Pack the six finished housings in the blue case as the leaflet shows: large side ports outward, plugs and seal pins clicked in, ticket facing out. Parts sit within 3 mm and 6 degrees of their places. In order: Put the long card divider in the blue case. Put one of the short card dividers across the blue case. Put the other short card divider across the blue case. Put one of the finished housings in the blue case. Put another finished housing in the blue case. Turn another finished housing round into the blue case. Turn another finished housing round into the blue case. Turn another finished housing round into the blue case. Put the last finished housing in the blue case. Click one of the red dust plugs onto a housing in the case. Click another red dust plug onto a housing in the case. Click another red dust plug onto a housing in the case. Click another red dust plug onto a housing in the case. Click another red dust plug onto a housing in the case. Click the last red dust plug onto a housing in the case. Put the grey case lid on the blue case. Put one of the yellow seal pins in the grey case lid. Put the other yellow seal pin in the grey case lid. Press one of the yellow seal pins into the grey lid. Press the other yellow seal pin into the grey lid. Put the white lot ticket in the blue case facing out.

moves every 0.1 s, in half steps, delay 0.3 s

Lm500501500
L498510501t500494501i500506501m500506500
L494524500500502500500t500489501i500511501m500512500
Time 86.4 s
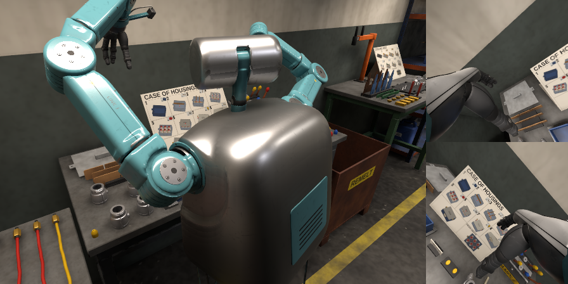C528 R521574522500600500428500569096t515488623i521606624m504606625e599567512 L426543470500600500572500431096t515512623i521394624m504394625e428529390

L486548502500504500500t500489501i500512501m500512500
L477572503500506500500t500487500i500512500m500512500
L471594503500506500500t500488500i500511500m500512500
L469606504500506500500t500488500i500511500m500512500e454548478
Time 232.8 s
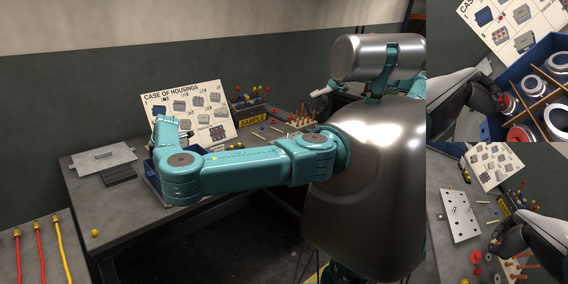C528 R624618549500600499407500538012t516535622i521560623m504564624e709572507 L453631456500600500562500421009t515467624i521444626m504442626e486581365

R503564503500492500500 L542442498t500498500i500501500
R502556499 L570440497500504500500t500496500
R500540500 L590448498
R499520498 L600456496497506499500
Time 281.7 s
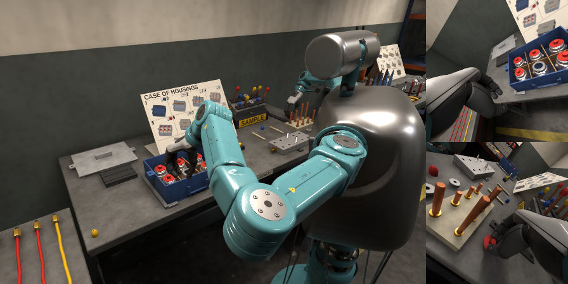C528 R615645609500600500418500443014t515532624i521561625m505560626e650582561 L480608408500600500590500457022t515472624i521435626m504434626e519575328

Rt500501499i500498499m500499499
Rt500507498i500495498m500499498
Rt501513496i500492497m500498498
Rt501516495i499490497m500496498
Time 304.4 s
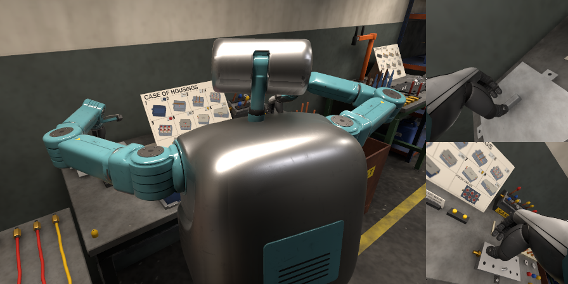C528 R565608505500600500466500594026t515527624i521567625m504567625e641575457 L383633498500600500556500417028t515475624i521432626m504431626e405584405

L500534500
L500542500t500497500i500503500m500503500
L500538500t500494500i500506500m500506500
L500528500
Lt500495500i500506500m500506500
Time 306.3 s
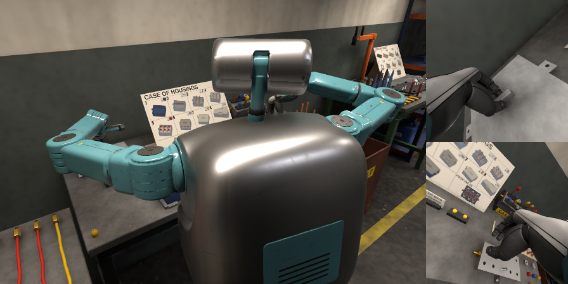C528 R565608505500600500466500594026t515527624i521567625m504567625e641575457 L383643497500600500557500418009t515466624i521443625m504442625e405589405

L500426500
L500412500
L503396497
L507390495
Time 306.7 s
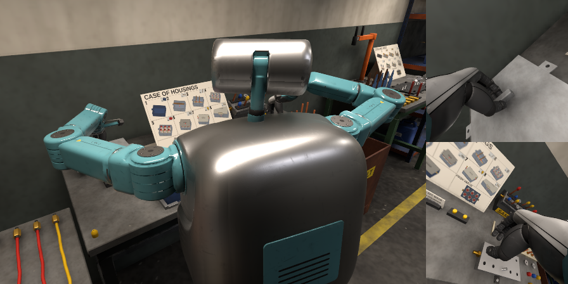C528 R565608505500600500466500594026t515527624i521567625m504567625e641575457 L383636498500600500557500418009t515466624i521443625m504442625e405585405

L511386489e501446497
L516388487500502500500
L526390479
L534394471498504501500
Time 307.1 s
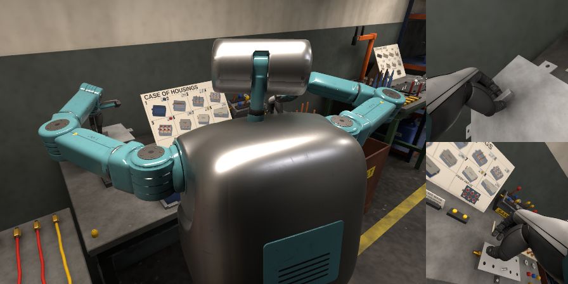C528 R565608505500600500466500594026t515527624i521567625m504567625e641575457 L383616497500600500557501418009t515466624i521443625m504442625e404577404

L543400463
L554410457499504498500
Re500498500 L567424451499504498500e495466472
L578438449500506500500e494468470
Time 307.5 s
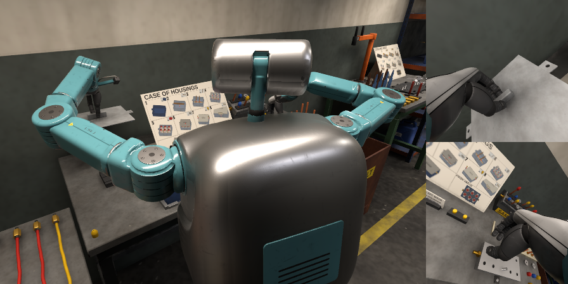C528 R565608505500600500466500594026t515527624i521567625m504567625e641575457 L388593493499600500556501417009t515466624i521443625m504442625e405567403

L589458449500506500500
L599474451499508498500
L604494458497508499500
L607508465497508499500
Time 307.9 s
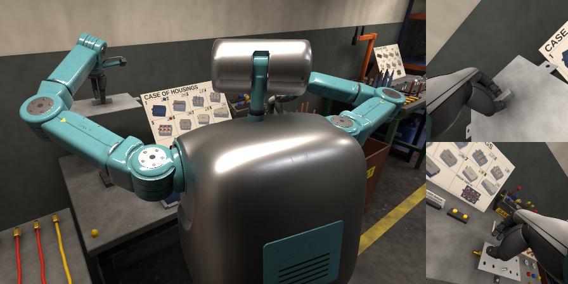C528 R565608505500600500465500594026t515527624i521567625m504567625e641574457 L404575482499600501553501415009t515466624i521443625m504442625e403559396

L611522474499508498500
L610530483499508498500e512496523
L610540494499506498500e519494536
L607544502497506499500e525494546
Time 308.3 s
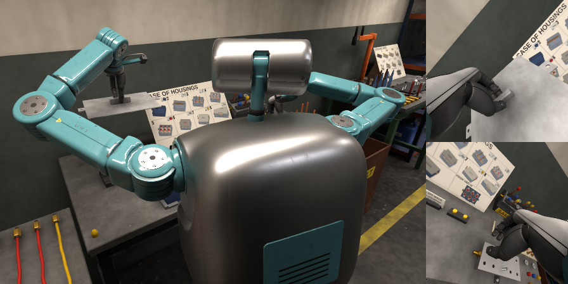C528 R565608505500600500466500594026t515527624i521567625m504567625e641574457 L426575473499600500548501412009t515466624i521443625m504442625e403559396

L604550512497508499500
L600552518499508498500
L597554525500506500500
L593556531500506500500
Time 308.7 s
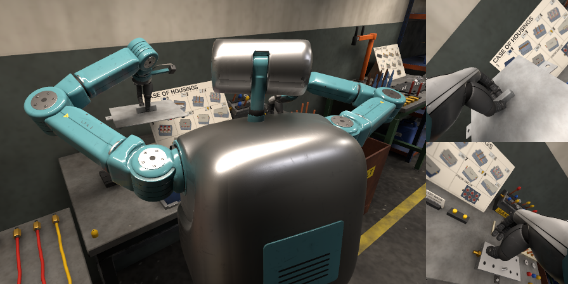C528 R565608505500600500466500594026t515527624i521567625m504567625e641575457 L446582472499600500544500410009t515466624i521443625m504442625e406558402

L590558537501506497500e552514563
L587558538501506497500e556512559
L579554539500506500500
L570546539
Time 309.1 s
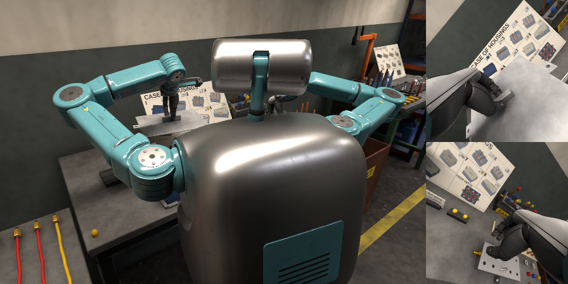C528 R565608505500600500466500594026t515527624i521567625m504567625e641575457 L468595478499600500539500408009t515466624i521443625m504442625e418560419

L555540534502504499500
L542532528502504499500
L530524520
L521514513
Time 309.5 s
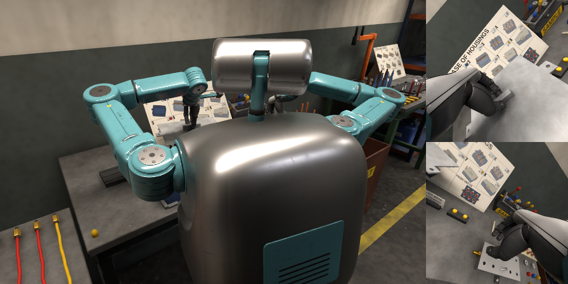C528 R565608505500600500466500594026t515527624i521567625m504567625e641574457 L483605485499600499536500407009t515466624i521443625m504442625e427563428

L509506507
L503502501
hold
hold
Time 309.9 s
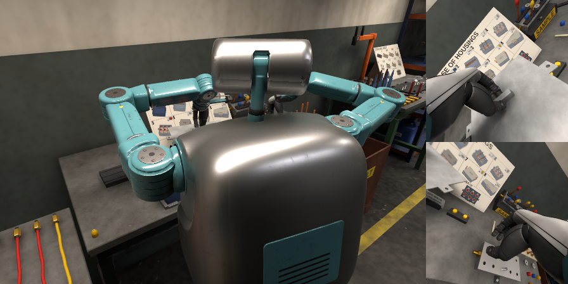C528 R565608505500600500466500594026t515527624i521567625m504567625e641574457 L490611490500600500535500406009t515466624i521443625m504442625e434566432

hold
B497499505
B490497519
B480495536
B471494551
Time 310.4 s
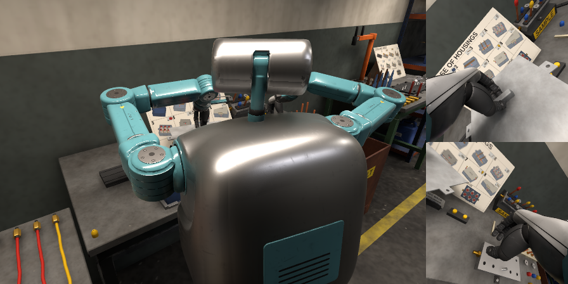C528 R565608505500600500465500594026t515527624i521567625m504567625e641574457 L490611490500600500535500406009t515466624i521443625m504442625e434566432

B466492559
B467492558
B472493550
B480496536
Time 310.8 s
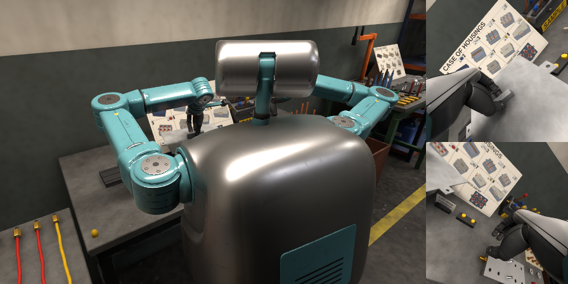C528 R554608499500600500454500589026t515527624i521567625m504567625e634574462 L481611476500600500546500411009t515466624i521443625m504442625e432566407

B490498517
hold
hold
hold
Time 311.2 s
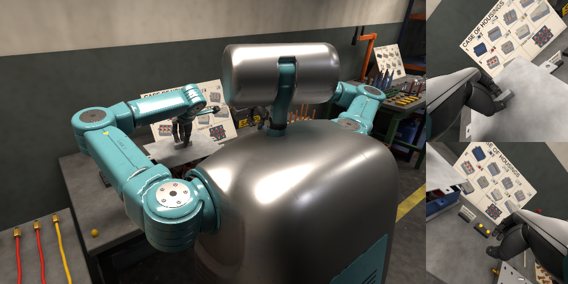C528 R542608491500600500443500582026t515527624i521567625m504567625e628574465 L474611458500600500557500418009t515466624i521443625m504442625e434567388

hold
hold
hold
L500508500
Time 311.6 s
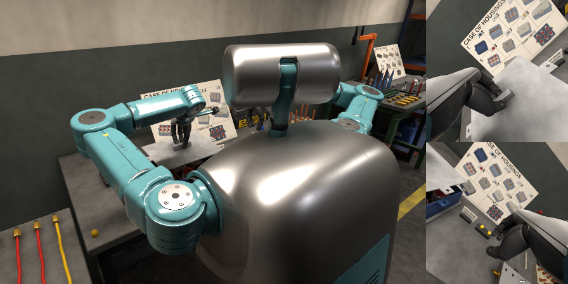C528 R543608492500600500443500582026t515527624i521567625m504567625e629574465 L474611459500600500557500418009t515466624i521443625m504442625e434567388

L501518497
L499524498
L500522500
hold
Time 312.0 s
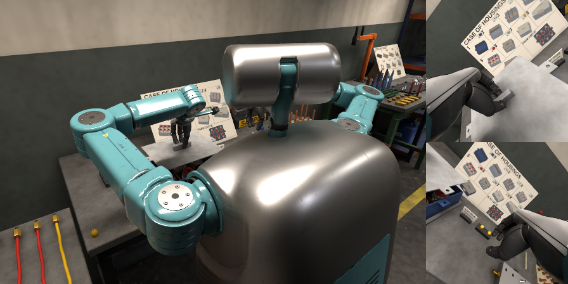C528 R543608491500600500443500582026t515527624i521567625m504567625e629574465 L474612459500600500557500418009t515466624i521443625m504442625e434568388

L502504499
hold
hold
hold
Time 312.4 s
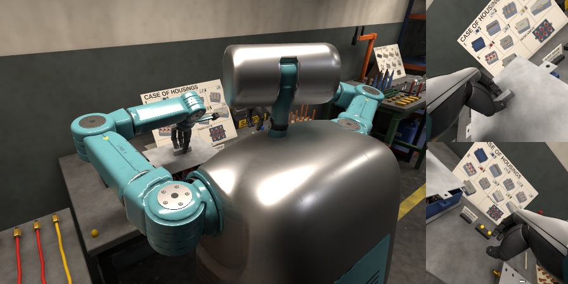C528 R543608491500600500443500582026t515527624i521567625m504567625e629574465 L474616458500600500557500418009t515466624i521443625m504442625e434569388

L498504501
L497512503
L497522503502498499500
L498526501
L500526500
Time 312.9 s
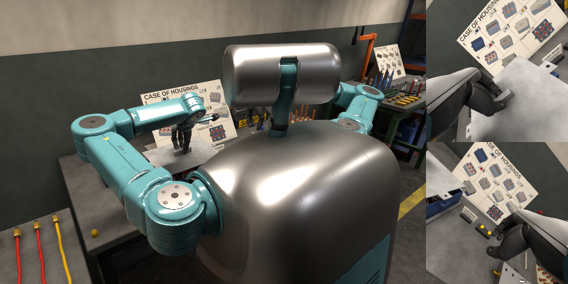C528 R543608491500600500443500582026t515527624i521567625m504567625e629574465 L474617459500600500557500418009t515466624i521443625m504442625e434570388

L500522500
L500518500
L500516500
L500510500
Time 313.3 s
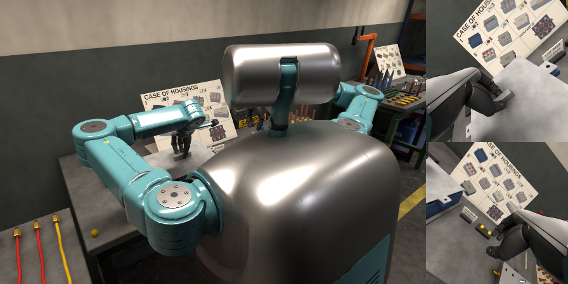C528 R543608491500600500443500582026t515527624i521567625m504567625e629574465 L474623459500600501558501419009t515466624i521443625m504442625e433573389

hold
hold
L500490500
L498478501
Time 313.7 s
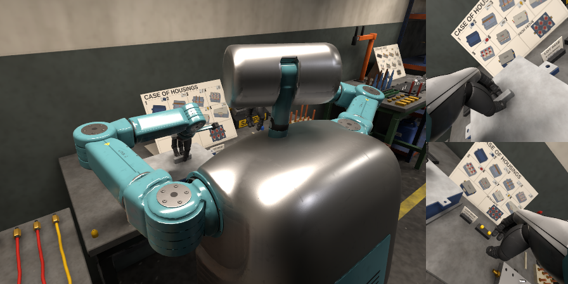C528 R543608491500600500443500582026t515527624i521567625m504567625e629574465 L474624459500600501558501419009t515466624i521443625m504442625e433574389

L500478500
hold
hold
hold
L501506502e500498500
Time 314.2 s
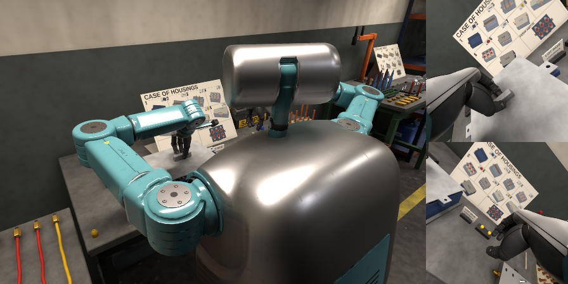C528 R543608491500600500443500582026t515527624i521567625m504567625e629574465 L474622459500600501558501419009t515466624i521443625m504442625e433573389

L501514502501500502500e503500503
L500518500e500502500
L500516500e501508502
L500510500e501510502
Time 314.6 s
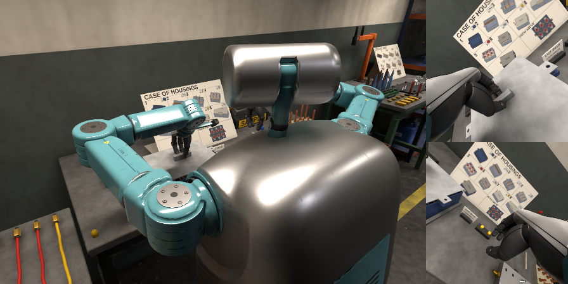C528 R543608491500600500443500582026t515527624i521567625m504567625e629574465 L474622459500600501558501419009t515466624i521443625m504442625e434573389

Le500504500
hold
hold
hold
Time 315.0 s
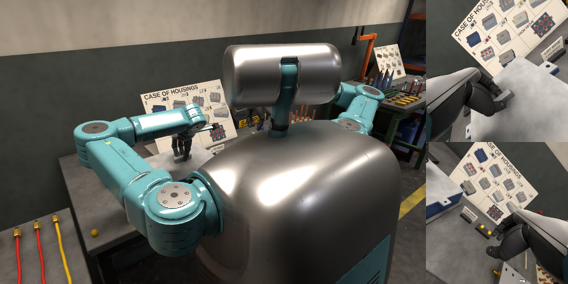C528 R543608491500600500443500582026t515527624i521567625m504567625e629574465 L474624459499600501558502419009t515466624i521443625m504442625e434574389

R495508513 L500504500t502488496i499508497m500503499
R489516526 L498500501500500500500t500499500i500500501m500501500
R480530547 Lt500501500i500499500m500499500
R473542565 L500500500t500501500i500498500m500498500
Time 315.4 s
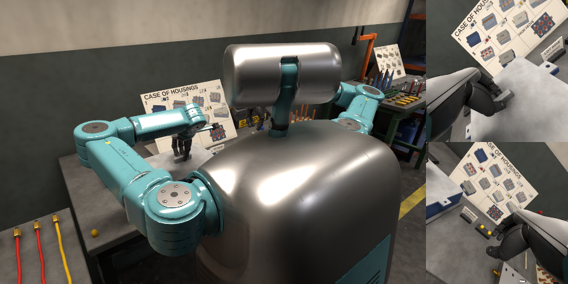C528 R543608491500600500443500582026t515527624i521567625m504567625e629574464 L474624459499600502558502419009t515466624i521443625m504442625e434574389

R466554576 L500500500t500501499i500498499m500497499
R464558582 L500496500t500502500i500497500m500497500
R468562576502502499500 L500486500t500506500i500493500m500493500
R474562564 L497472499t500506500i500493500
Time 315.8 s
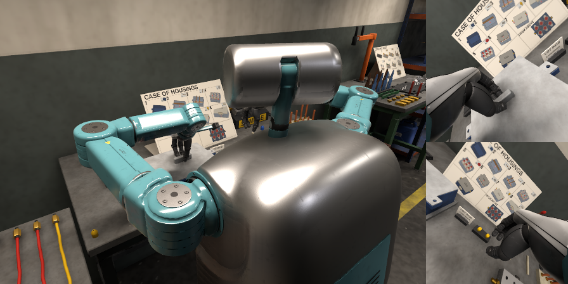C528 R538615502500600499443501582026t515526624i521567625m504568625e622577469 L474624459499600502558502419013t515468624i521441625m504440625e434574389

R484552539 L485456484t500504500
R492538516 L468446470t500501500
R497520503 L447452448
L430466434e443482424
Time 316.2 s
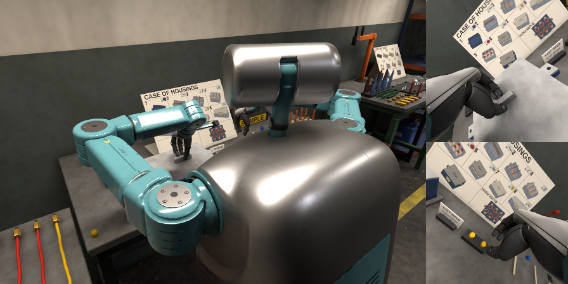C528 R532628517501600499444501583026t515526624i521567625m504568625e614581473 L473620459499600502558502419025t515474624i521434625m504434625e432571387

Re502494499 L420478425e439488408
L419484423e441498399
L422488424497502499500e448504394
L422492424e458508392
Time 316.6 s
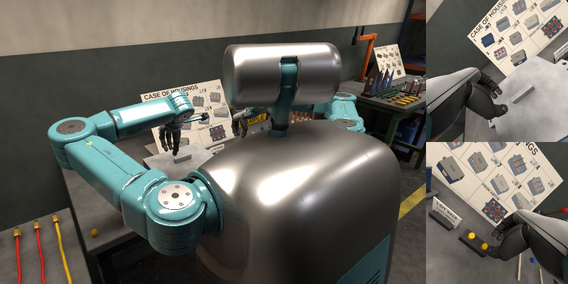C528 R531632518500600500444500583026t515526624i521567625m504568625e614582473 L463612449499600502558502419026t515474624i521433625m504433625e425568377

L420492425e468508390
L419494423
L419496423
L420498425
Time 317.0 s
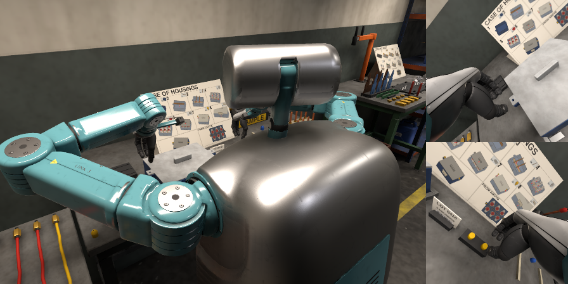C528 R531632518500600500444500583026t515526624i521567625m504568625e614581473 L445609431500600501557501418026t515474624i521433625m504433625e412569349

L426498431
L436498438
L451500453498502501500
L468500470
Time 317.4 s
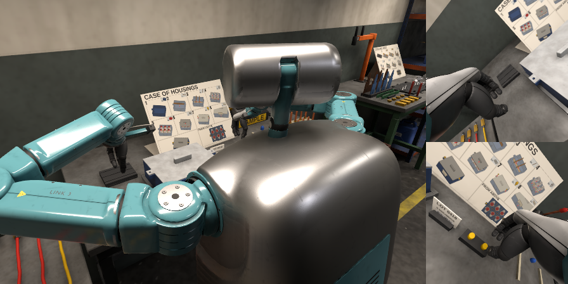C528 R531632518500600500444500583026t515526624i521567625m504568625e614581473 L430608417500600501557501418026t515474624i521433625m504433625e411572331

L484500487
hold
hold
L500500500
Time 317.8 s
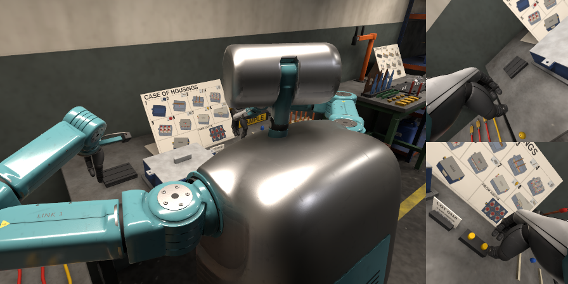C528 R531632518500600500444500583026t515526624i521567625m504568625e614581473 L419608406500600501556501417026t515474624i521433625m504433625e413574316

hold
R500506500
R500514500501500502500
R500526500
R502538499
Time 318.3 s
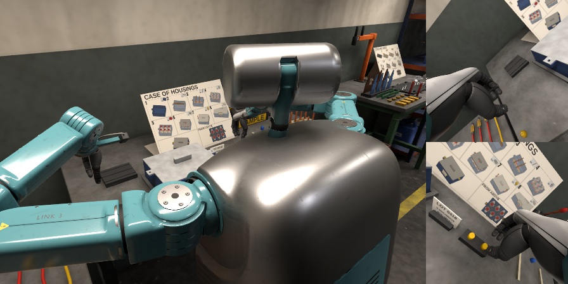C528 R531632518500600500444500583026t515526624i521567625m504568625e614581473 L418608406499600500556501417026t515474624i521433625m504433625e413574316

R501542497t500505500i500496500m500495500
R499534498
R500520500i500495500
Rt500504500i500495500m500495500
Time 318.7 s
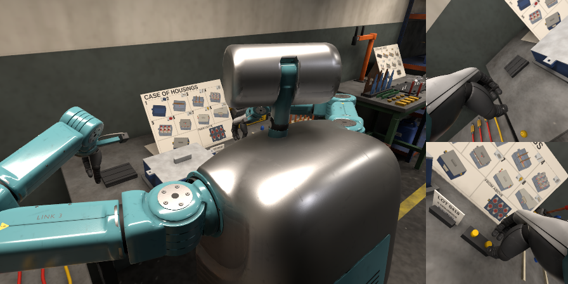C528 R531639518500600500444500583025t515527624i521566625m504567625e614584473 L418608406499600500557501417026t515474624i521433625m504433625e413574316

R500502500t500504500i500495500m500495500
Rt500504500i500495500m500495500
Rt500504500i500495500m500495500
Rt500499500i500500499m500495500
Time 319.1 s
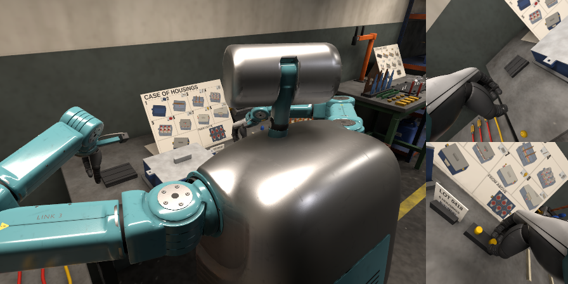C528 R531642518499600500444500583013t515533624i521560625m504560625e614585473 L418608406499600500557501417026t515474624i521433625m504433625e413574316

Rt500503499i500498499m500499499
Rt501508497i500495498
Rt501512497i499493499m500499499
Ri499494498
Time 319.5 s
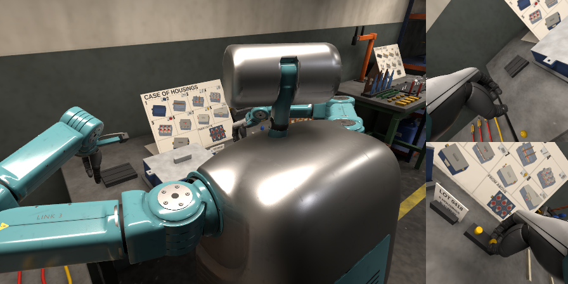C528 R531642518499600500444500583010t515532625i521559625m504556626e614585473 L418608406499600500556501417026t515474624i521433625m504433625e413574316

Rt501509498i499494498m501497499
hold
Rt501509497
R501502502i500493498
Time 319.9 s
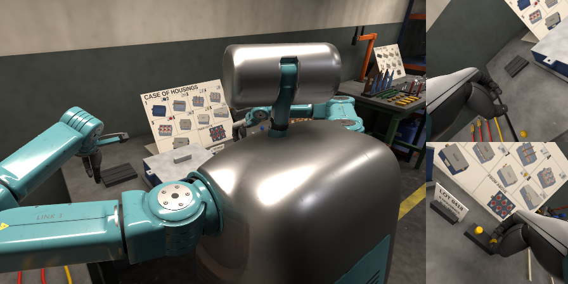C528 R531642518499600500444500583008t515535624i521558625m504558625e614585473 L418608406499600500556501417026t515474624i521433625m504433625e413574316

hold
Rt501510497m500496498
hold
Rt501511496
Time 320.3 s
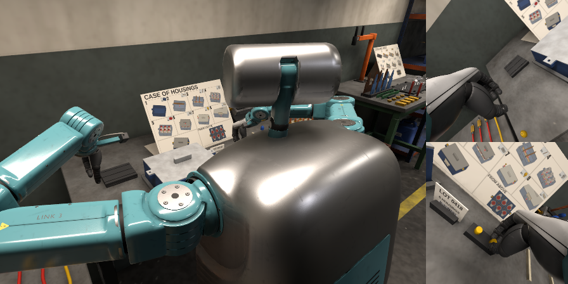C528 R531642518499600500444499583008t515535624i521558625m504558625e614585473 L418608406499600500556501417026t515474624i521433625m504433625e413574316

Rt501512496i499492497
R501500502t501513496
R501488502m500496498
R500470500
R500450500
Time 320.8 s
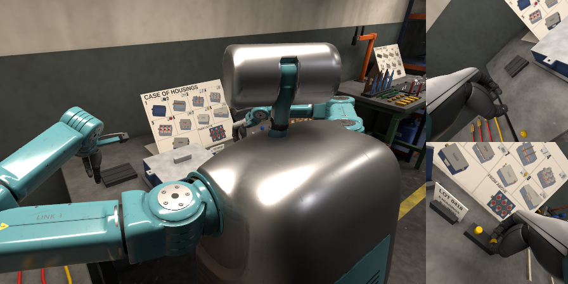C528 R531642518499600500444500583007t515535624i522557625m504557625e614585473 L418608406499600500557501417026t515474624i521433625m504433625e413574316

R497434497
R483424479e493470505
R466420460e483466507 Le498496501
R451432438
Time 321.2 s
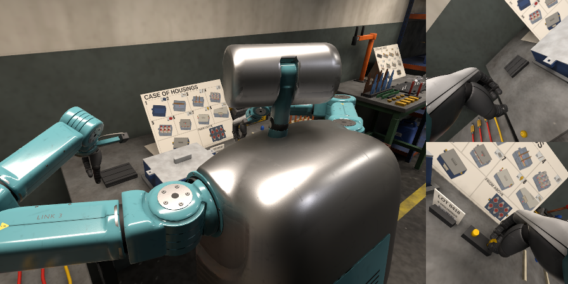C528 R531636518499600500444499583007t515535624i522557625m504557625e614583473 L418608406499600500557501417026t515474624i521433625m504433625e413574316

R442446422
R435460414
R431468411
R431476409e431480515
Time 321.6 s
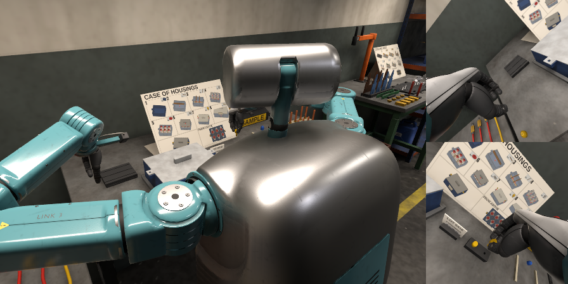C528 R524619508499600500444499583007t515535624i522557625m504557625e609576475 L418608406499600501556501417026t515474624i521433625m504433625e413574316

R431484409e423478512
R436500418e421488508
R445514429e431496505
R467526455
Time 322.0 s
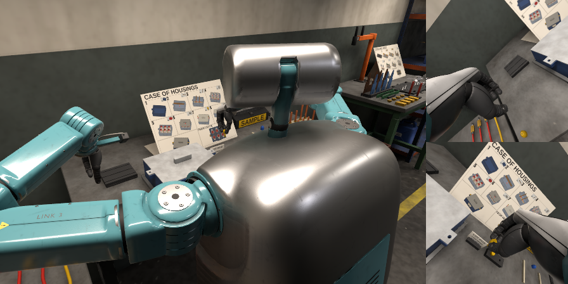C528 R511613491499600501444499583007t515535624i522557625m504557625e599574477 L418608406499600500557501418026t515474624i521433625m504433625e413574316

R486530482
R498522496
hold
hold
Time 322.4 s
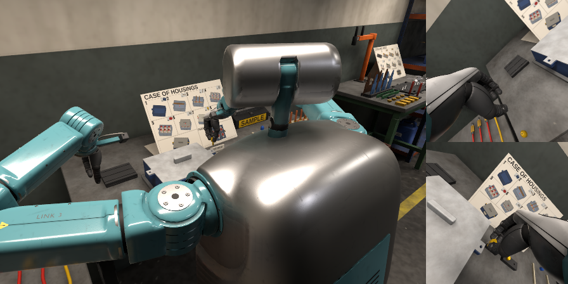C528 R500616477500600500444500583007t515535624i522557625m504557625e584573479 L418608406499600500557501417026t515474624i521433625m504433625e413574316

R500500500
hold
R498504501
R496508500
R495512498499500498500
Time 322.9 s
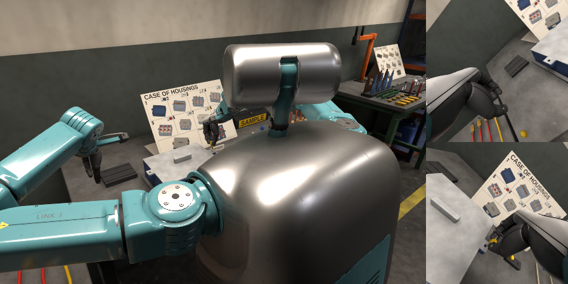C528 R500618476499600500444500583007t515535624i522557625m504557625e584574479 L418608406499600500556501417026t515474624i521433625m504433625e413574316

R497514499
R500514500
R502512499
R502510499
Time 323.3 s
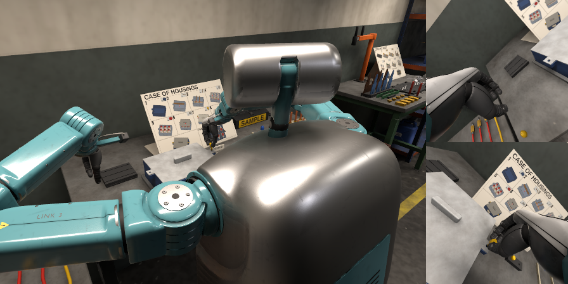C528 R499620476500600500444500583007t515535624i522557625m504557625e583575479 L418608406499600500557501418026t515474624i521433625m504433625e413574316

hold
hold
hold
R500508500
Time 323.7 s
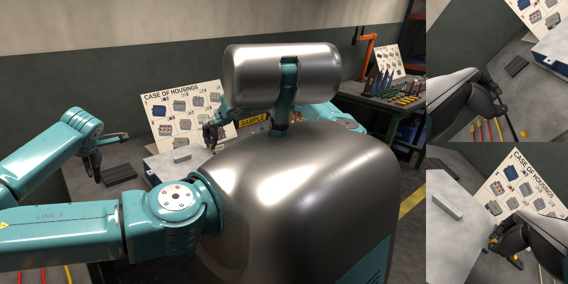C528 R499622476500600500444500583007t515535624i521557625m504557625e584576479 L418608406499600501557501417026t515474624i521433625m504433625e413574316

R500512500
R502516499
R503518501
hold
hold
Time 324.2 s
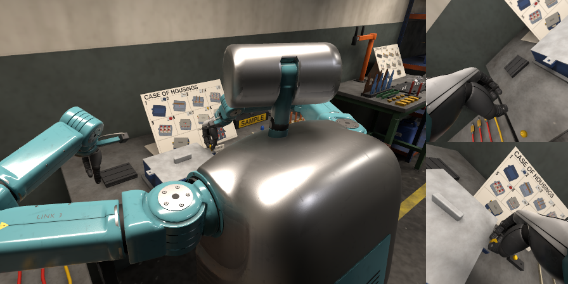C528 R499623476500600500444500583007t515535624i521557625m504557625e584576479 L418608406499600501557501417026t515474624i521433625m504433625e413574316

hold
R502506499t502509497i499494498m500497499 L494498491499496498500
R502504499t501503499i500498499m500499499 L488494481499492498500
R500504500t500499500i500501500m500501500 L477488466500486500500
